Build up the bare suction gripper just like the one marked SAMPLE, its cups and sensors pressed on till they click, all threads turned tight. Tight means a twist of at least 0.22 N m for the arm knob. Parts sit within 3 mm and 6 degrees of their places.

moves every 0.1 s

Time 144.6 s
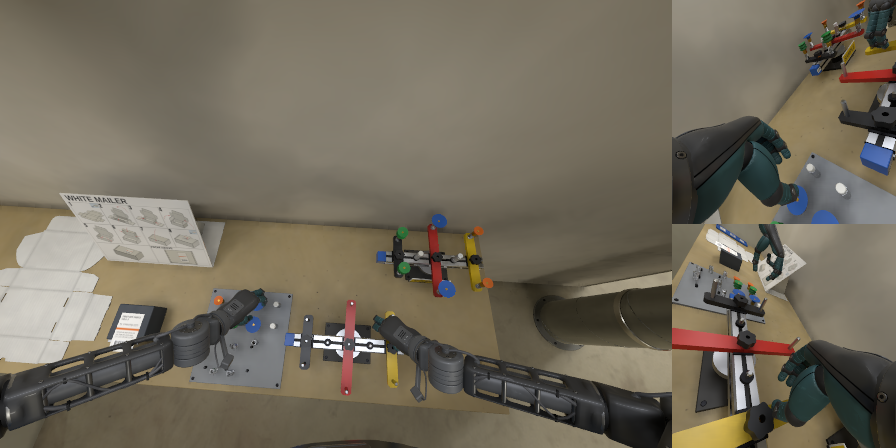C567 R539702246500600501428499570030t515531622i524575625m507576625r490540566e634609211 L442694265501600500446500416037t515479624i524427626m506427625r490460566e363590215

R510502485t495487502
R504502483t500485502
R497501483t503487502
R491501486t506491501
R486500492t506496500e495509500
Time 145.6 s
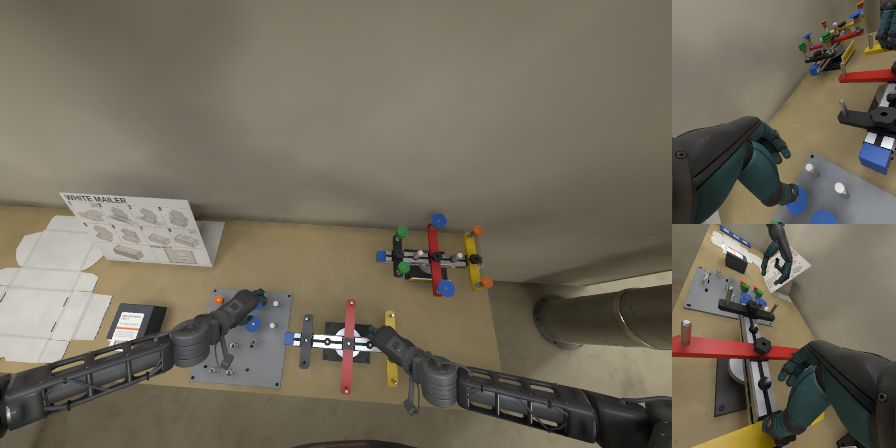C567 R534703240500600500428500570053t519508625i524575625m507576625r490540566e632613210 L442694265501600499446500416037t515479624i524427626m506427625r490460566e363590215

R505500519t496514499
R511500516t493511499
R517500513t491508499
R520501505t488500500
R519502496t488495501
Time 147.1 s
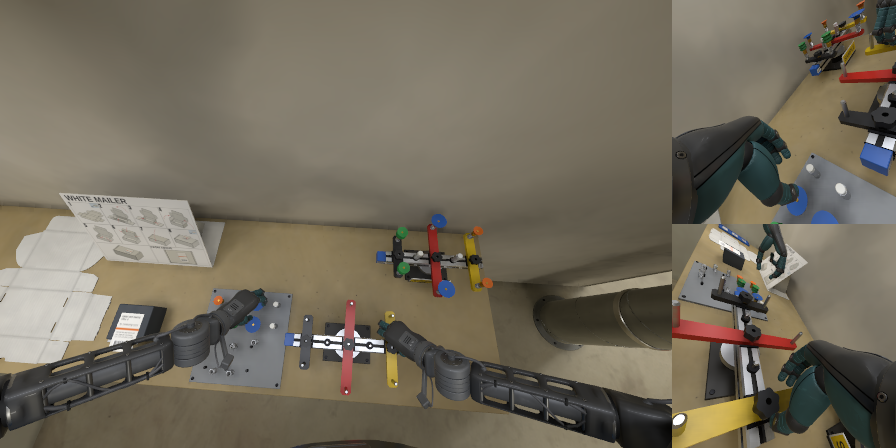C567 R542703242500600500428500570046t513515624i524575625m507576625r490540566e636607210 L442694265501600500446500416037t515479624i524427626m506427625r490460566e363590215

R495500484t505502500
R489500489t504503500
R486500493t505505500
R485500499
R484500505t503507500
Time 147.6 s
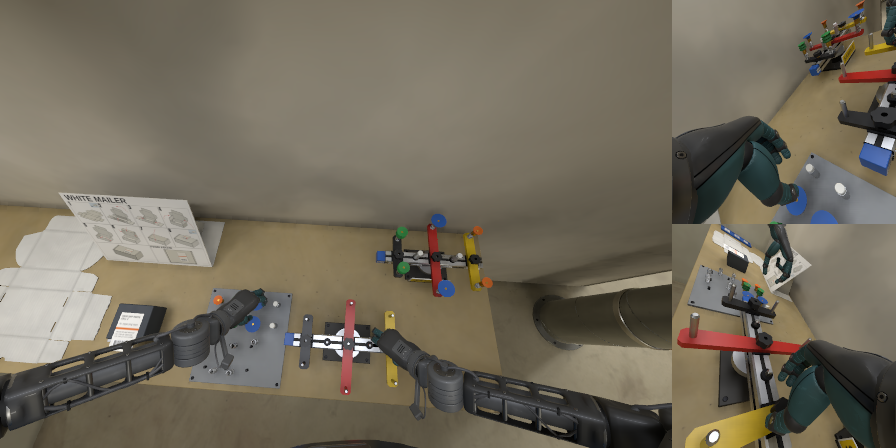C567 R537703238500600500428500570048t517513625i524575625m507576625r490540566e634610208 L442694265501600500446500416037t515479624i524427626m506427625r490460566e363590215

R487500511t501508500
R492499515t499509499
R499500517t496509499
R505500518t494508499
R512500515t491504500
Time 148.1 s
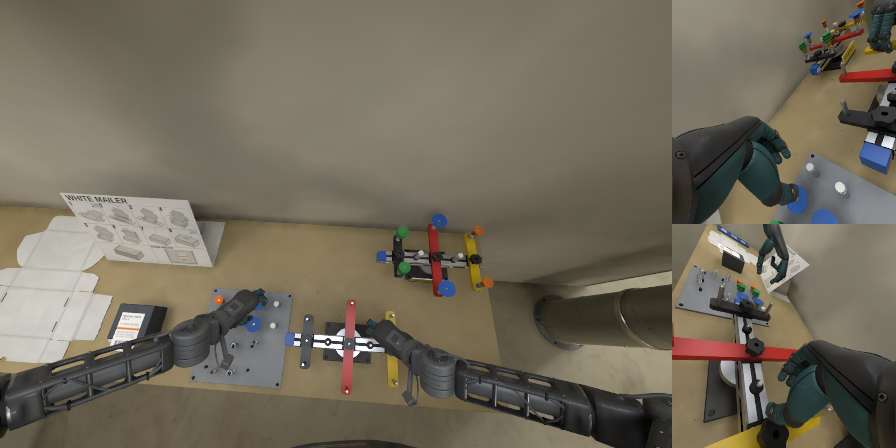C567 R534703245499600500429500570035t521526624i524575625m507576625r490540566e632613211 L442694265501600500446500416037t515479624i524427626m506427625r490460566e363590215

R517501510t490499500
R518502502t491494500
R518502496t493491501
R513501493t496488501
Rt499486502
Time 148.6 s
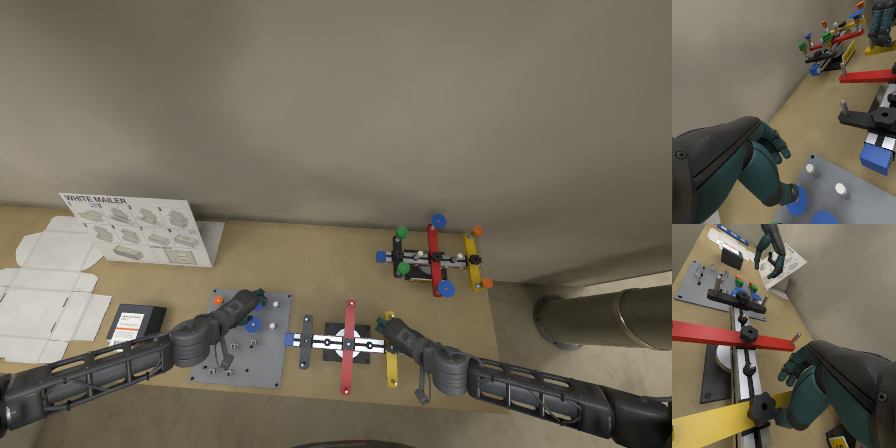C567 R541703245500600500428500570039t510522624i524575625m507576625r490540566e635608210 L442694265501600500446500416037t515479624i524427626m506427625r490460566e363590215

Rt502490501
Rt503492501
Rt505496501
Rt505498500
Rt505501500
R501501496t505502500
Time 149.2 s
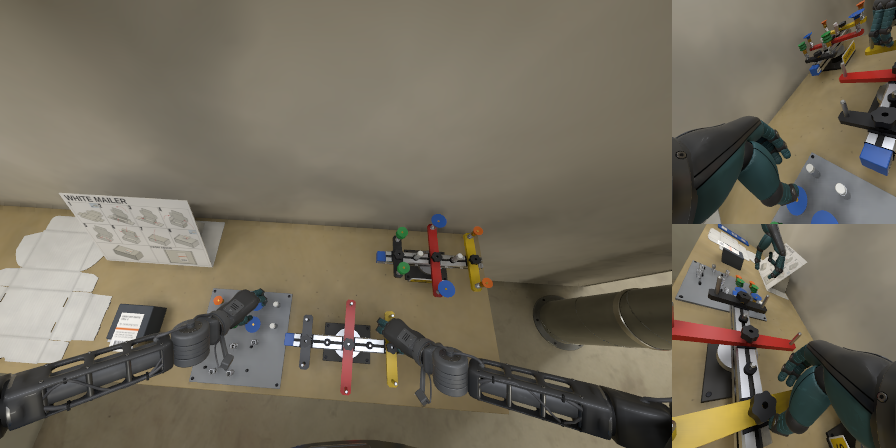C567 R542703245500600500428500570047t512513624i524575625m507576625r490540566e635608210 L442694265501600500446500416037t515479624i524427626m506427625r490460566e363590215

R502501490t505503500e502497499
R500500485t505503500
R495500485t505503500
R489500487t505503500
R485500492t505504500
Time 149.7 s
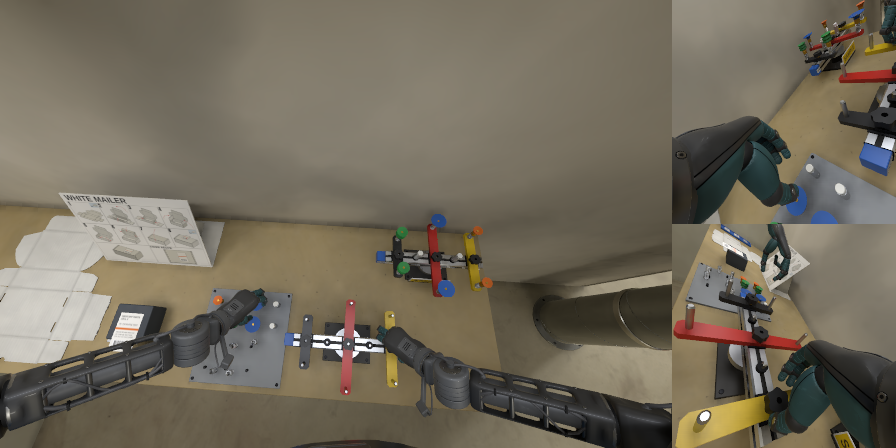C567 R541703239500600500428500570046t514515624i524575625m507576625r490540566e635608209 L442694265501600500446500416037t515479624i524427626m506427625r490460566e363590215

R484500498t505505500
R484500504t503507500
R488499510t501507500
R492499514t499507500
R498500516t497505499
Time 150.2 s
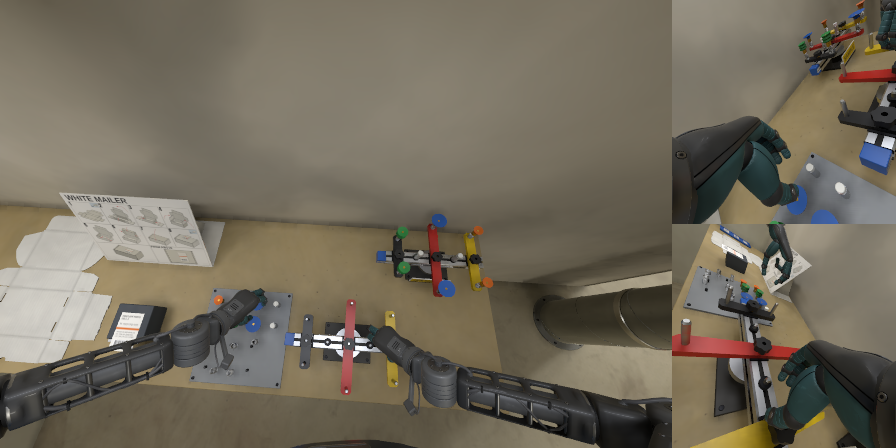C567 R534703240500600500428500570042t521518625i524575625m507576625r490540566e632613210 L442694265501600500446500416037t515479624i524427626m506427625r490460566e363590215

R503500517t495504499
R510500516t492503499
R516500512t490500500
R518501504t489495501
R518502497t491491501
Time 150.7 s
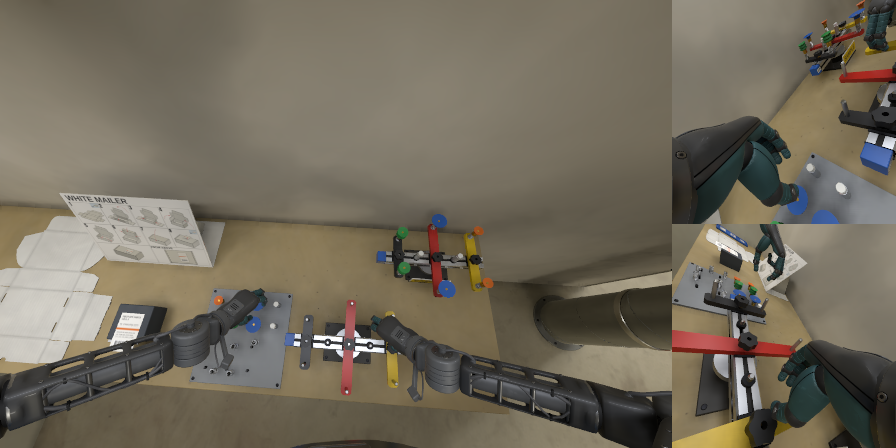C567 R538703247500600500428500570032t516529623i524575625m507576625r490540566e633610212 L442694265501600500446500416037t515479624i524427626m506427625r490460566e363590215

R514502490t494488501
R510502485t498487501
R503501484t501490501
R498500484t504493501
R492500488t505497501
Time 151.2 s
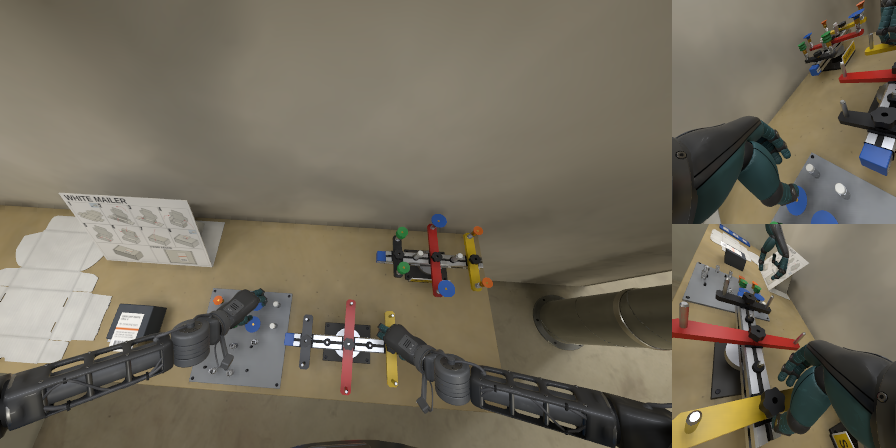C567 R542704241500600500428500570046t509515624i524575625m507576625r490540566e635607208 L442694265501600500446500416037t515479624i524427626m506427625r490460566e363590215

R489500492t505498500i500499500m500499500
R492500493t504505500
R500500491t503513499i499496500m500496500r500500498
R509500495t502519497i499494499m499494498r500500497
R514500501t502519497i499492499m499492498r500500497
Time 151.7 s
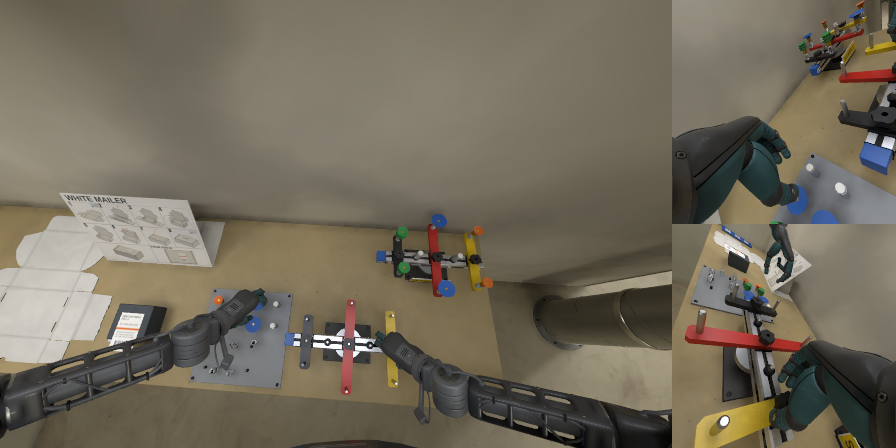C567 R540704236500600500428500570034t515522624i523572625m506572625r490540565e635608207 L442694265501600500446500416037t515479624i524427626m506427625r490460566e363590215

R511500504t500498500i500501500m500500501r500500501
R506500504t498493502i501504501m500504502
Rt496490502
Rt498495501m500502500r500500501
Rt499499500
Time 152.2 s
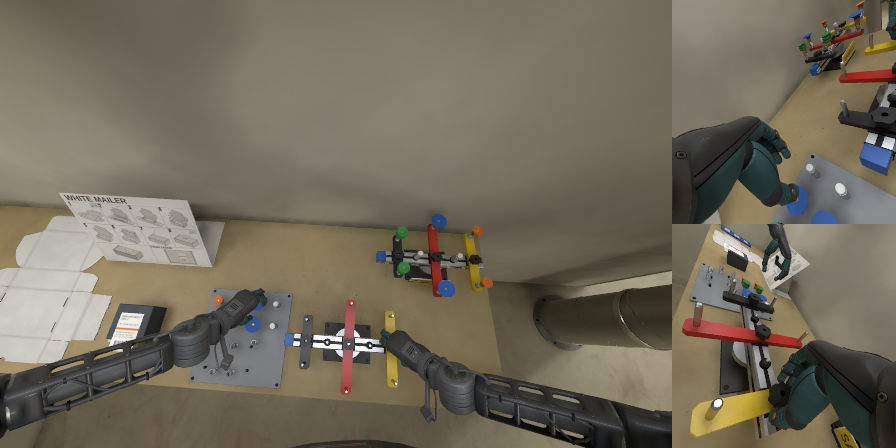C567 R543704237500600500428500570039t515519625i524573625m506574626r490540566e636606207 L442694265501600500446500416037t515479624i524427626m506427625r490460566e363590215

Rt500501500
Rm500499500
R500500500500491500500t500501500
R500500500500478500500
R500501501500469499500
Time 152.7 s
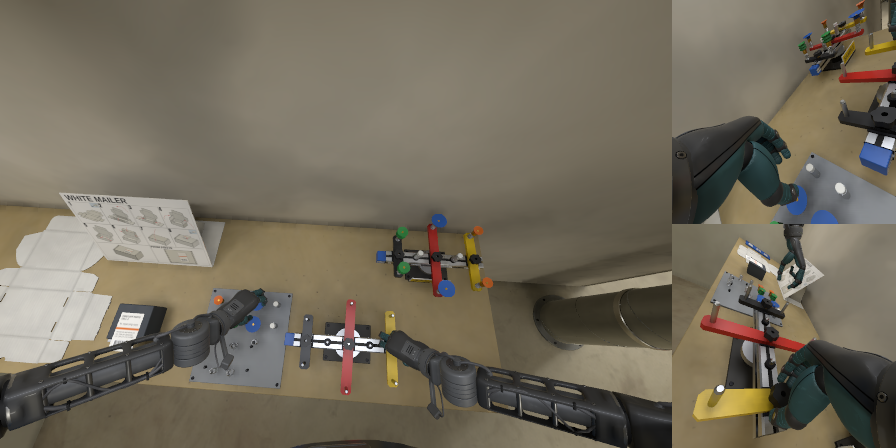C567 R543704237500600501415500553038t515520625i524573625m506573625r490540566e637604210 L442694265501600500446500416037t515479624i524427626m506427625r490460566e363590215

R499501501500468500500
R499500501499470500500
R500500500499471500500e498491533
R500500500500472500500e496493530
R499500499499472500500e493495532
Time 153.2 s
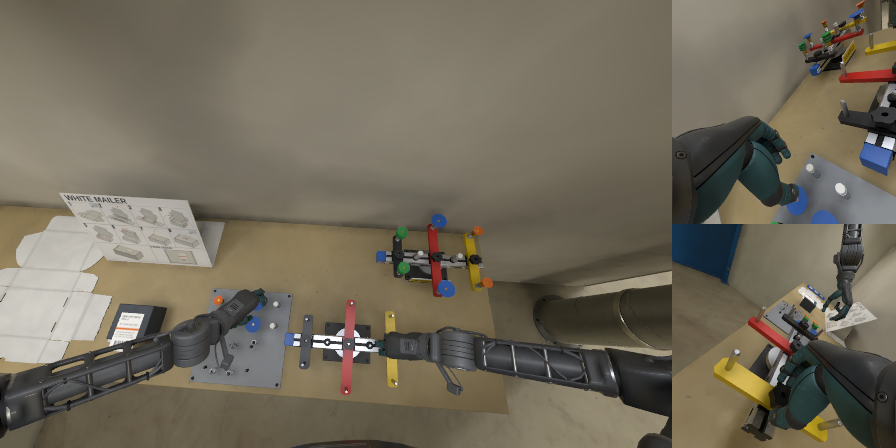C567 R543704237500600501400500502038t515520625i524573625m506573625r490540566e637600226 L442694265501600500446500416037t515479624i524427626m506427625r490460566e363590215

R499500500499471499500
R499500501500470500500
R499500500500467500500
R500500499499461499500
R499500499499455499500
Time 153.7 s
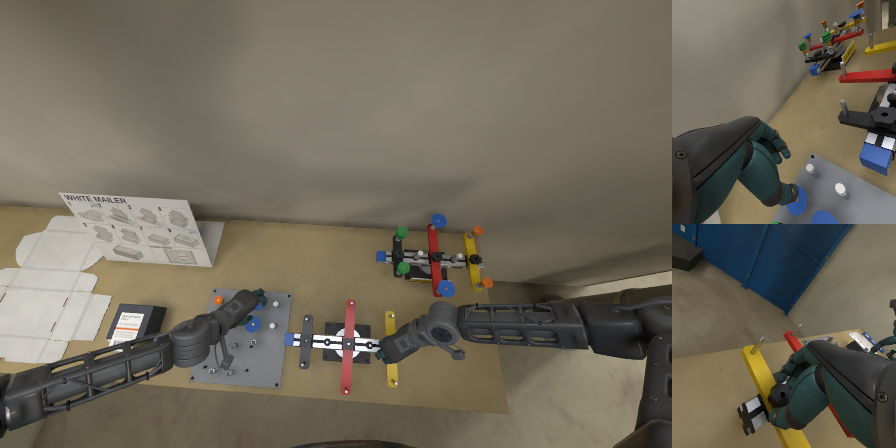C567 R543704237500600501418501443038t515520625i524573625m506573625r490540566e630597246 L442694265501600500446500416037t515479624i524427626m506427625r490460566e363590215

R498500500499451499500
R498500500499457499500
R499500500500476500500
R500500499500492500500
hold
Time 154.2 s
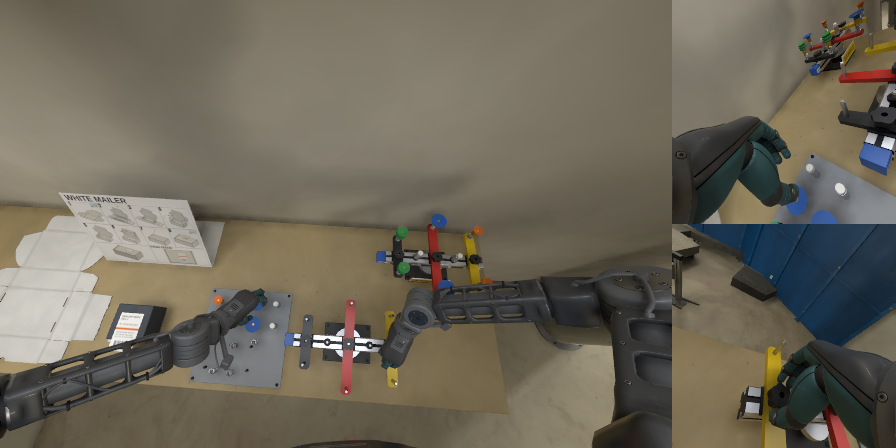C567 R543704237500600501455500411038t515520625i524573625m506573625r490540566e620599258 L442694265501600500446500416037t515479624i524427626m506427625r490460566e363590215

Rt500511500i500490500m500490500
Rt501509498i499496499m500496499
Rt500503500i500497500m500498500 L500500500
R500500499t501507498i499496499m500498499
Rt502522494i499487497m500489497r500501498
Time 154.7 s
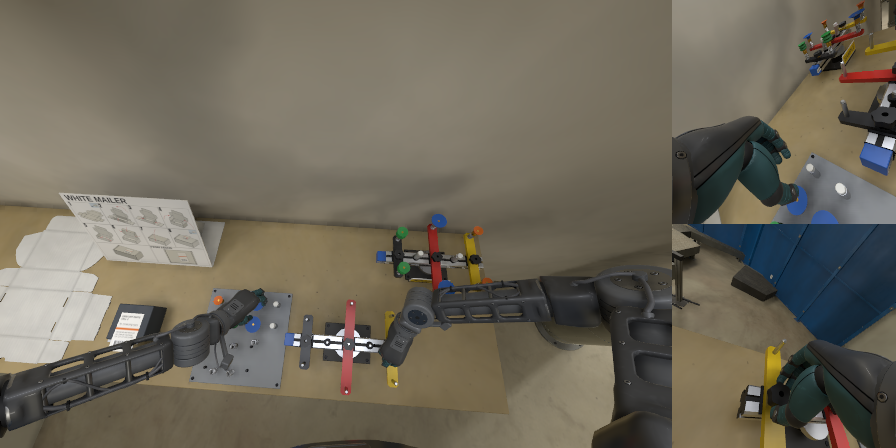C567 R543704237500600501454500411029t515524625i524568625m506567625r490540566e620600258 L442694265501600500446500416037t515479624i524427626m506427625r490460566e363590215

Rt504538486i498481494m499482493r500500497
R500500499500508500500t505543481i497478493m499481492
R500500499500528500500t506542481r500500497
R500500499500543500500i497479492r500500497
R500500499500547501500
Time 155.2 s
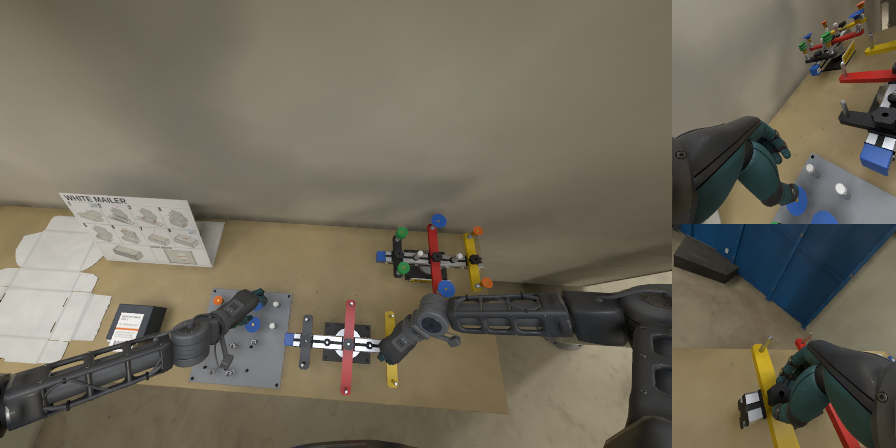C567 R543704238501600501421501438024t513526624i524566625m505565625r490540561e626598250 L442694265501600500446500416037t515479624i524427626m506427625r490460566e363590215

R500500499500545501500t507539483i497480493m500484493r500500497
R500500498500539501500t508536485i496482494m500486494
R499500498500533501500t508533487i496483494m500487494r500501497
R499500498500530501500t509531488i497484495m500488495
R499500498500530501500t508529489i497485495m500489495r500501498e509507464
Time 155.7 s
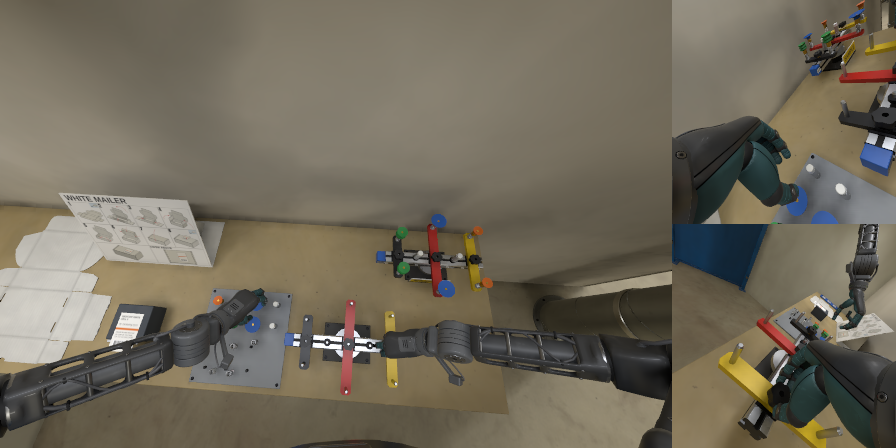C567 R543704238500600500400500499024t512526624i524566625m505564625r490541557e635599232 L442694265501600500446500416037t515479624i524427626m506427625r490460566e363590215

R499500498500530500500t508529490m500490496r500501499
R499500498500529500500e504507468
R499500498500529501500t508533488i498483495m500488495r500501499
R499500498500532501500
R499500498500535501500
